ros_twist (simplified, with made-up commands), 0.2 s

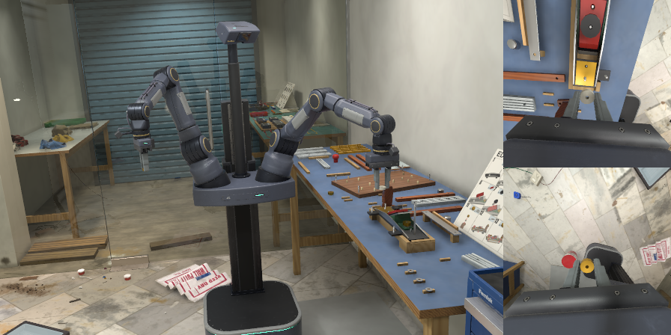R 298 -403 1073, 1 0 -100, -94 -34 -1, 25. L 565 470 991, -1 0 -100, 1 -100 0, 26. Base. Camera 2184 -158 1499, -97 9 -24, 11 99 -6

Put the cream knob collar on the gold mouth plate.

right_twist: {linear: {x: 0.000, y: 0.000, z: 0.000}, angular: {x: 0.00, y: 0.00, z: 0.00}}
right_gripper: {position: 0.000}
left_twist: {linear: {x: 0.082, y: 0.025, z: -0.060}, angular: {x: -0.01, y: 0.00, z: -0.07}}
left_gripper: {position: 0.000}
cmd_vel: {linear: {x: 0.000, y: 0.000}, angular: {z: 0.00}}
